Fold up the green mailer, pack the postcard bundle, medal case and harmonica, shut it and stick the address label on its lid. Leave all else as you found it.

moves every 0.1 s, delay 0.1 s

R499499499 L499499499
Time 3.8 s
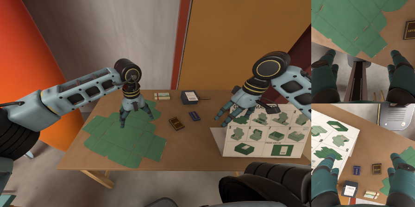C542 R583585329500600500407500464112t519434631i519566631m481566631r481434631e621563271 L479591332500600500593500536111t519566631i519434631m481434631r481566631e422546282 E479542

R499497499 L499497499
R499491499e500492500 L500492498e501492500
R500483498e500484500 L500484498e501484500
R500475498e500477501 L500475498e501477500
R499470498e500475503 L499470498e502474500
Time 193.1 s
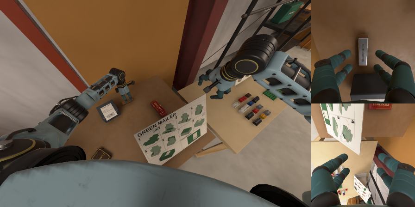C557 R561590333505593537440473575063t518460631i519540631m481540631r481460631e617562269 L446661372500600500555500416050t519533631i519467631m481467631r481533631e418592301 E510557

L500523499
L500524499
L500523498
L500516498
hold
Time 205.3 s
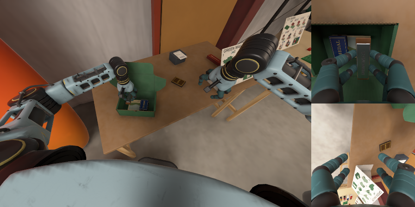C557 R561589333505593537440473575063t518460631i519540631m481540631r481460631e617562269 L460631351500600500400500507022t519519630i519481630m481481630r481519630e402575301 E510557

L500534501
L500538500e507510499
L500534499e506508499
L500528498
L500522498
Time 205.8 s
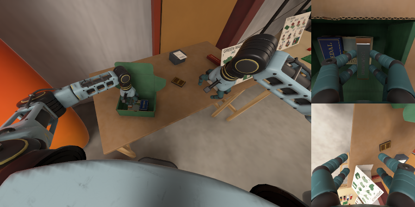C557 R561589333505593537440473575063t518460631i519540631m481540631r481460631e617562269 L460645352500600500400500506022t519519630i519481630m481481630r481519630e404580301 E510557

L500517499
L500510499
hold
hold
hold
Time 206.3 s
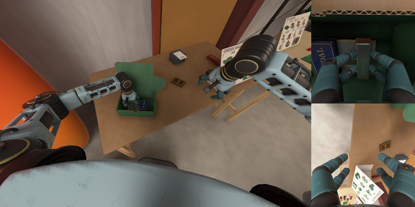C557 R561590333505593537440473576063t518460631i519540631m481540631r481460631e617562269 L461652352500600500400500506022t519519630i519481630m481481630r481519630e405582300 E510557

Lt500490496i500517493m500517493r500484494
Lt500497499i500506498m500506498r500494498
Lt500501500i500499500m500499500r500501500
Lt500503500i500497500m500497500r500503500
Lt500503500i500497500m500497500r500503500
hold
Li500498500m500498500r500502500
Lt500502500i500498500m500498500r500502500
Li500498500r500502500
Lt500502500m500498500
Lt500501501
L500498499
L500497499
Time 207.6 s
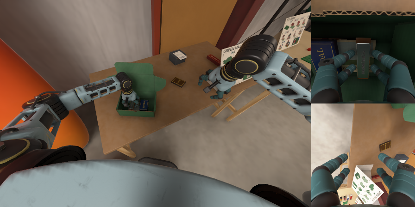C557 R561590333505593537440473575063t518460631i519540631m481540631r481460631e617562269 L461652352500600500400500506034t519525630i519475631m481475631r481525631e405582300 E510557

hold
hold
hold
R483509513497506514500t500505500i500495500m500495500r500505500 L500485500t500505500i500495500m500495500r500505500
R466519527494512529500 L500469500
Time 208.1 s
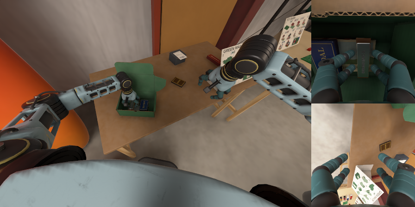C557 R561590333505593537440473575063t518460631i519540631m481540631r481460631e617562269 L461651352500600500400500506034t519525631i519475631m481474631r481525631e405582300 E510557

R453528537491516539500t500505500i500495500m500495500r500505500 L500450500t500504500
R450530540489517542500t500505500i500495500m500495500r500505500 L497440499499498498500
R449530539486517542500t500505500i500495500m500495500r500505500 L485437493498489488500
R449530539484517542500t500501500i500498500m500498500r500502500 L470441488497478477500
R448530539482516542500t500507499i500489498m500489498r500511498 L459445487494469470500
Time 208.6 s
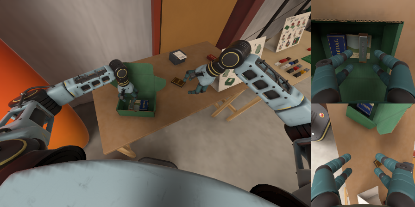C557 R543600347465590526475464590049t518468631i519533631m481533631r481467631e608573275 L459632351504600500400504502043t519530631i519470631m481470631r481530631e400575299 E510557

R450529537482514539500t500502500i500496500m500496500r500504500 L453447492490466467500
R465521526487510528500t500508499i500489498m500489498r500512498 L453447500485465467500
Rt500498501i500503501m500503501r500497501 L454448508480464467500
L457449517475464469500
L461450525470465470500
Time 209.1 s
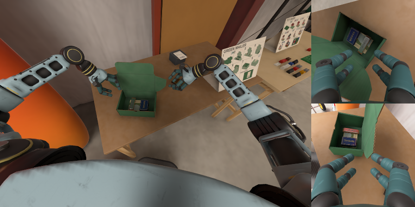C557 R525610361430569516505482598034t518474630i519524630m481524630r481476630e594584282 L442609349548588499423542453044t519530631i519470631m481470631r481530631e383561280 E510557

L467453535465466471500
L476456542461467472500e526514542
L494460546456469474500
L510463544455473476500
L515474530467482483500
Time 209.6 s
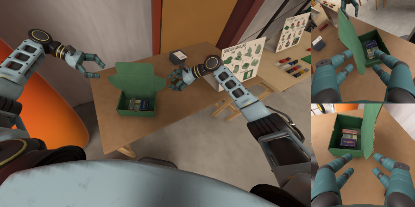C557 R525610361429568517506481598043t518470631i519529631m481530631r481470631e594584282 L429588364582557495477525406044t519530631i519470631m481470631r481530631e389564291 E510557

L511486515
hold
hold
L500500498500499500500
hold
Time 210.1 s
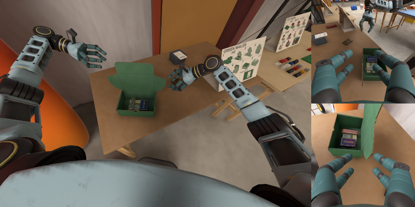C557 R524610361429568518506481598043t518470631i519530631m481530631r481470631e594584281 L433582372590542494493499400044t519530631i519470631m481470631r481530631e397564301 E510557

hold
L514505498t500495500i500504501m500504501r500495501
L527510497
L536515496t500495500i500505500m500504500r500495500
L537515496t500495500i500506500m500505500r500494500
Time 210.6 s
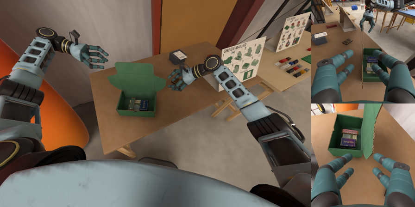C557 R524610361429568517506481598043t518470631i519530631m481530631r481470631e594584281 L436584372590542494494498400038t519527631i519472631m481472631r481527631e397566299 E510557

L532513496t500495500i500506500m500505500r500494500
L526510497t500495500i500505500m500505500r500495500
L517507497t500495500i500505500m500505500r500494500
R500499499 L510504498t500495500i500506500m500505500r500494500
Lt500495500m500505500r500494500
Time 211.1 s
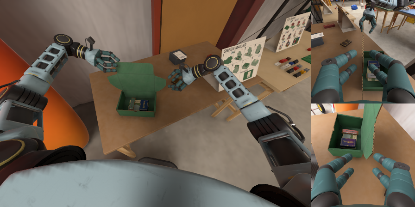C557 R524610361429568517506481598043t518470631i519530631m481530631r481470631e594584281 L449589372590542494494498400024t519520631i519480631m481478631r481520631e396570298 E510557

Lt500495500i500506500m500505500r500494500
Lt500495500i500506500m500505500r500494500
Lt500495500i500506500m500505500r500494500
L501499498t500495500i500506500m500505500r500494500
L501499497502500500500t500495500i500506500m500505500r500494500
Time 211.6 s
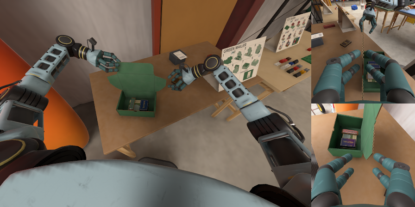C557 R524610361429568517506481598043t518470631i519530631m481530631r481470631e594584282 L450590372590542494494498400008t518512631i519488631m481485631r481511631e397570298 E510557

L500500489511500499500t500495500i500506500m500505500r500495500e486499485
L499501479524500499500t500495500i500501500m500505500r500499500e471496467
L498504468539500498500t500499500m500505500e459488447
L499507462548500497500t500499500i500504499r500497499
L500508468542500498500t500495498i500514495m500507497r500488495
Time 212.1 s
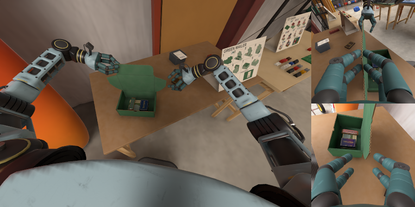C557 R524610361429568517506481598043t518470631i519530631m481530631r481470631e594584281 L449590367591541504495522403001t519506632i519489633m481492631r481509632e388569288 E510557

L500508478530501499500t500490495i500520491m500513493r500481491
L501507487520501499500t500487493i500525487m500517490r500476487
L501506491516501499500t500489494i500525487r500476487
L500506491515501499500t500491495
L500506491515500500500r500477488e497494492
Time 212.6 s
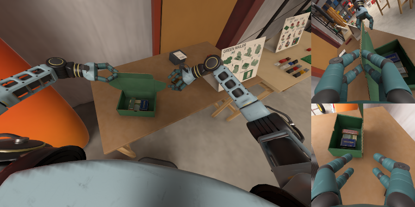C557 R524610361429568517506481598043t518470631i519530631m481530631r481470631e594584282 L449593358592532522496563422000t519503630i519489633m481495630r481508632e379559274 E510557

L501507490515501500500e497503489
L501507491514500500500e498511489
L500508490516500499500e498521482
L498514484530500498500e505557465
L497522478547500497500e523596448
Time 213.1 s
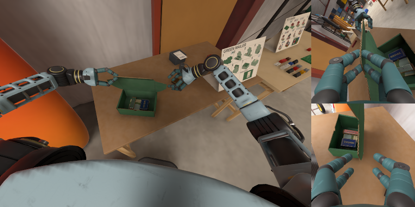C557 R524610361429568517506481598043t518470631i519530631m481530631r481470631e594584282 L449595355593526527496578437000t519503630i519490633m481494630r481508632e378560269 E510557

L497530478559499497500e544612447
L498534483564498497500e559601464
L500536491565499497500e563579488
L502534497563499497500e560559511
L503529504557500497500e552541528
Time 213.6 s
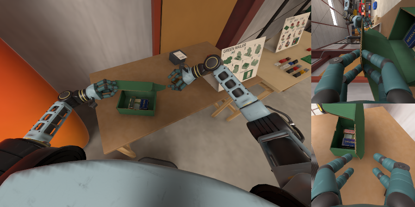C557 R524610361429568518506481598043t518470631i519530631m481530631r481470631e594584282 L448606348593494536501599513000t519503630i519490633m481494630r481508632e394599252 E510557

L503523508550499497500e542525538
L503516509538500498500e530513538
L503510507526500498500
L503502502507500500500e512505510
L502495497488499501500
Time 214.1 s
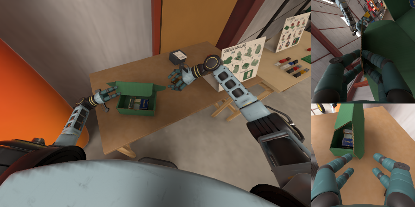C557 R524610361429568518506481598043t518470631i519530631m481530631r481470631e594584282 L448614350592468523505568573000t519504630i519490632m481493631r481507632e411610265 E510557

L501487494469499503500
L500480493456500503500
L500475495447500503500
L501471499442500503500
L502469505440500503500e447451497
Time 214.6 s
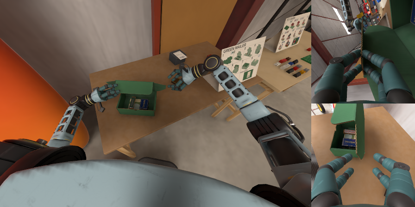C557 R524610361429568517506481598043t518470631i519530631m481530631r481470631e594584282 L448609349593484533502592538000t519504630i519491632m481493631r481507632e404607255 E510557

L502469509443499503500e448443513
L502478508459499502500m500518490r500480489
hold
L501495500493500500500
hold
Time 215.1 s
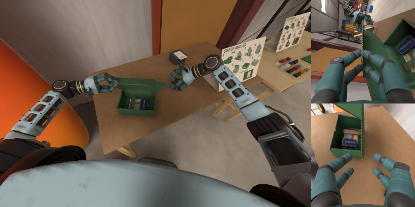C557 R524610361429568517506481598043t518470631i519530631m481530631r481470631e594584282 L449599352593513535498595469000t519505630i519491632m481493631r481507632e386589257 E510557

hold
hold
L501496500494500501500t500491496i500518491m500514493r500483492
L499494500489500501500t500497498i500507497m500505497r500494497
L495493498490500501500t500501500i500499500m500499500r500501500
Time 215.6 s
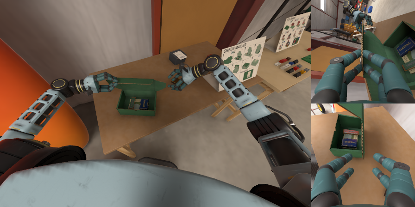C557 R524610361429568517506481598043t518470631i519530631m481530631r481470631e594584282 L449598352593515534498593464000t519505630i519491632m481493630r481507632e386588257 E510557

L490494495t500503500i500497500m500497500r500503500
L481494492t500504500i500495500m500495500r500505500
L473494489t500516500i500486499m500484500r500516499
L468494487t500522500i500480498m500479500r500521498e498496488
L466494490497500501500t500518500i500484499m500483500r500517499e496492492
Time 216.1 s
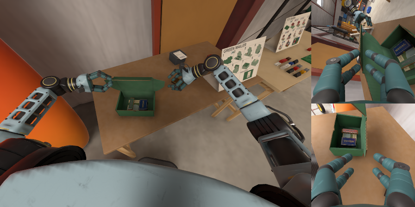C557 R524610361429568517506481598043t518470631i519530631m481530631r481470631e594584282 L441596350593518533497591458017t519516631i519482632m481483631r481517632e384584256 E510557

L466500510482499505500i500491499e489474517
L466507531466497510500e486456547
L469512541460495513500e491453559
L471514539463492515500e502473554
L475515533467491516500e514497549
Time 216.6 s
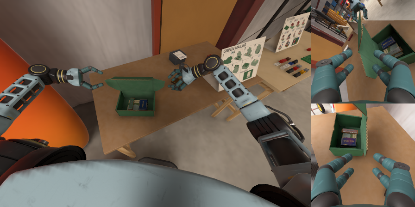C557 R524610361429568517506481598043t518470631i519530631m481530631r481470631e594584282 L427599358589538525491569428043t519530631i519470631m481470631r481530631e380573265 E510557

L482521527464491519500e524510551
L489528522460490520500
L496523515469492517500
L500512508483495511500
L501503502494498505500
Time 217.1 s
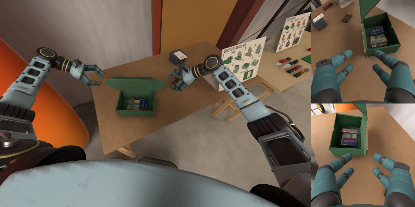C557 R524610361429568517506481598043t518470631i519530631m481530631r481470631e594584281 L420609368574566508490522403044t519530631i519470631m481470631r481530631e389574286 E510557

hold
hold
hold
hold
hold
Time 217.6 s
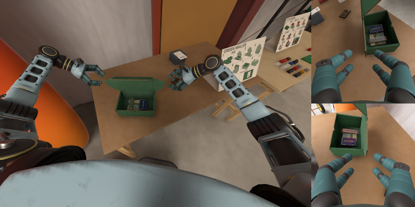C557 R524610361429568517506481598043t518470631i519530631m481530631r481470631e594584282 L420610368573569507491520402044t519530631i519470631m481470631r481530631e390574288 E510557

L502499498
hold
L502498498
hold
hold
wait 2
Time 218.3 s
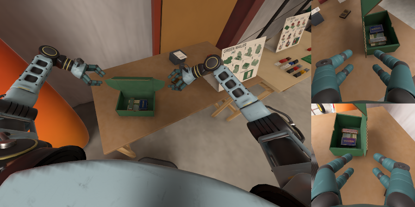C557 R524610361429568517506481598043t518470631i519530631m481530631r481470631e594584282 L420610368572569507491520402044t519530631i519470631m481470631r481530631e390574288 E510557

Le504505502
Le507511503
Le510516504
R500501499t500505500i500495500m500495500r500505500 L502501498t500496500i500505500m500504500r500495500e511517504
R489507505499499500500 L506508495499497500500t500495500e507517497
R476516511498498501500t500505500i500495500m500495500r500505500 L512517493497493500500i500505500m500505500r500495500
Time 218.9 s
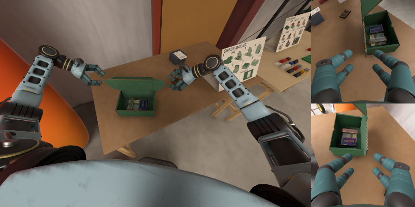C557 R524610361429568517506481598042t518471631i519529631m481529631r481471631e594584282 L420610368573568507491520402042t519529631i519470631m481470631r481530631e392578289 E510557

R469522512498498501500t500505500i500495500m500495500r500505500 L518523494t500496500i500505500m500504500r500495500
R470525508t500505500i500495500m500495500r500505500 L522525498498496500500t500496500i500505500m500504500r500495500
R476522504t500505500i500495500m500495500r500505500 L522521500t500496500i500505500m500504500r500495500e510515500
R483517502t500505500i500495500m500495500r500505500 L520516500t500496500i500505500m500504500r500495500
R489511501t500505500i500495500m500495500r500505500 L514509500t500496500i500505500m500504500r500495500
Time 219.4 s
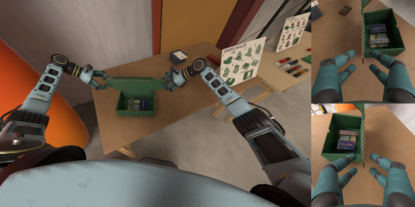C557 R514619365428568514504484599026t518479631i519521631m481521631r481479631e584585287 L427619367572569509497517401028t519522631i519478631m481477631r481522631e394585285 E510557

R494506500t500505500i500495500m500495500r500505500 L508505499t500496500i500505500m500504500r500495500
R497502499t500505500i500495500m500495500r500505500 L504502499t500496500i500505500m500504500r500495500
Rt500505500i500495500m500495500r500505500 Lt500496500i500505500m500504500r500495500
Rt500505500i500495500m500495500r500505500 Lt500496500i500505500m500498500r500495500
Rt500505500i500495500m500495500r500505500 Lt500496500i500505500r500495500
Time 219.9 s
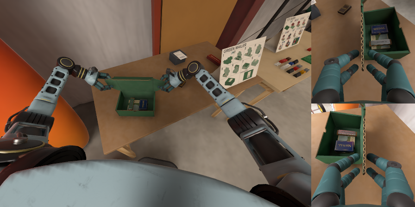C557 R510622366428568514504483599011t518487631i519514631m481514631r481485631e581586287 L431622368572569509497517401015t519516631i519485631m481482631r481515631e396587286 E510557

Rt500505500i500495500m500495500r500505500 Lt500496500i500505500r500495500
Rt500505500i500495500m500495500r500505500 L500499498500499500500t500496500i500505500r500495500
R500500495498506501500t500504500i500495500m500495500r500505500 L501500495498493499500t500496500i500505500r500495500
R499500492495514502500t500501499i500498499m500499499r500501499 L501500491496485497500t500496500i500505500r500495500
R498501487493524504500t500505498i500493497m500493497r500506497 L503501486493476495500t500496500i500500499r500501500
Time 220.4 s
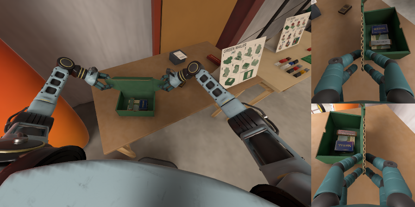C557 R510622366428568515506484599000t518493632i519509632m481509632r481492631e581586287 L430622367572569511499516401003t519510631i519491631m481479631r481509631e395587284 E510557

R495502484491532506500t500509495i500488494m500486493r500511494e523514479 L504501483491469494500t500496500i500499499
R492501482490537508500t500512494i500485492m500482491r500515492 L508501481489464493500t500498499i500507497m500504499r500495498
R489501481489539509500i500487493r500513494 L511500481489461492500t500495497i500515495m500511497r500488495
R486500483489539510500r500511495 L514500482489460491500t500492495i500521491m500516494r500482491
R483499485490539510500 L517499484490459491500i500518492m500514495r500487493
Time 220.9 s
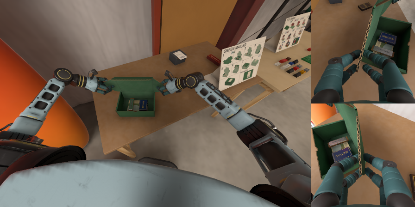C557 R508623360436566538550498587000t518493631i519507630m481509631r481495630e590592278 L432623362567566534544502410000t518506630i519491631m481481630r481504630e388588267 E510557

R481499488492539510500r500512494 L520499486491460491500i500516492m500510496r500493496e500505465
R480499490495539510500 L522499488494461491500m500510497
R480500492499536509500 L522500490498465491500
R481501492503533509500 L521501491502468491500
R483503491508528508500i500485493m500484492r500514492 L519503491507472491500
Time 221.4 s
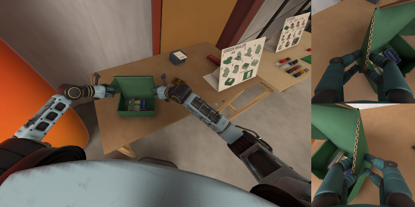C557 R501623356456564563588516545000t518494631i519508630m481508631r481493631e582603272 L439623357546564561586485451000t518506630i519492631m481484629r481500628e388591251 E510557

R485506490512524507500 L517505490512476492500
R490507489515515504500 L512507490515485494500m500507497r500491495
R495509489517506502500 L506509490517494498500
R498511489518500500500 L502511490519500500500
R499513489519498499500e497514466 L501514490520501501500
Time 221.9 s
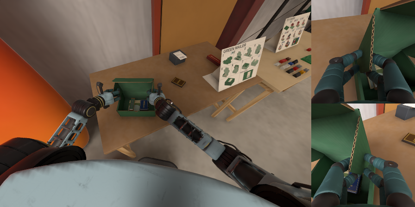C557 R497625353473548584596520519000t518494631i519508630m481507630r481493631e571613261 L443625354531549582595480476000t518506630i519492631m481485629r481500628e403604236 E510557

R499513490518498498500m500486493r500516491e491515463 L501514490519502500500
R499512491517497498500e487513463 L501512492517502501500
R499509494512498498500e489508474 L501509494512502501500
Rm500487494r500516492 Li500518491m500506499r500490495
hold
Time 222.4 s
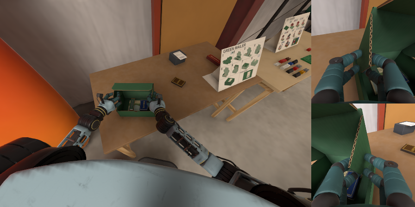C557 R497629351472526592596513526000t518494631i519509631m481506630r481492630e568618248 L443628351532526591595488470000t519506630i519491632m481485628r481500628e404602229 E510557

hold
hold
L501505497t500496498i500511495m500503499r500494497
L501504495t500499500i500501500m500501500r500499500
L501502488t500502500i500498500m500498500r500502500
L502499481t500504500i500497500m500496500r500504500
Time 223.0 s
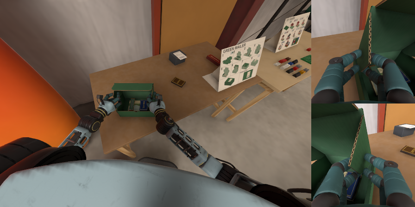C557 R496629351472525593596512526000t519494631i519509631m481506629r481492630e567618247 L443629351532525591595488470000t519506630i519490632m481484629r481501629e404602228 E510557

R500506498 L502496472t500512500i500490499m500491500r500515501
Rm500488496r500517492 L501493465499501500500t500523501i500478497m500475501r500527502
L495487464493507502500t500525501i500473496m500467500r500530502
L490483468486513504500i500482498m500481501
L489483478484515505500t500509500i500493500m500496500r500513500e452441508
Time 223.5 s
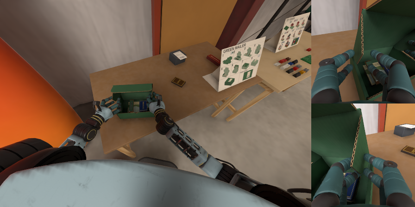C557 R496629350471525593596512526000t519493631i519508630m481507630r481493630e567618247 L442627339534527590594488468041t519527631i519470631m481463631r481523631e401593219 E510557

L495484486487514504500i500501501m500508500r500506500e477466503
L498484490491513502500m500509500e494485497
L499484491493512502500e498491497
L497483492493513502500e498494499
L495474494490518504500e496500507
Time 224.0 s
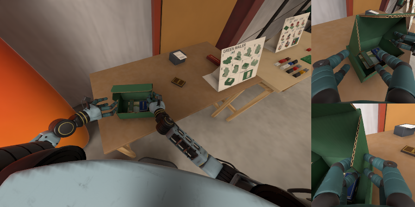C557 R496629350471525593596512526000t519493631i519507630m481507630r481493630e567618247 L439620331549545575587485452056t519536631i519463631m481462631r481535631e389577220 E510557

L495462497488524505500e491506521
L498450505488530507500e484512544
L504445515489533508500e476507570
L514444527491536510500
L524448536492537511500
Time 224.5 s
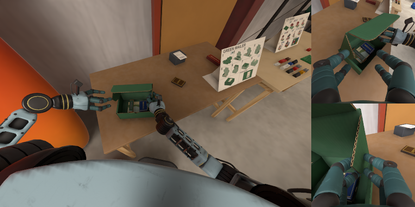C557 R496629350472525593596512526000t519493631i519507630m481507630r481493630e567618247 L439604331566559546566482427056t519536631i519464631m481464631r481536631e385579232 E510557

L536459540493537512500
L544471541493536511500
L551487539492535509500e536389605
L556500536492533506500e560416597
L552515525494525502500e558458575
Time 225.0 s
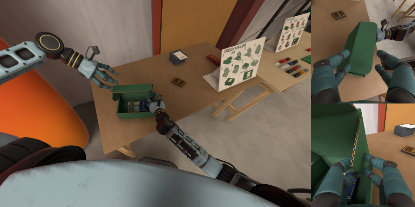C557 R496629350472525593596512526000t519493631i519507630m481507630r481493630e568618246 L453588345568573498521478405056t519536631i519464631m481464631r481536631e381543279 E510557

L540525514497515500500e542487548
L524530504499506499500
Rt500512494i500487494m500488495 L514532500
L507530498498499500500
L503527497497499500500
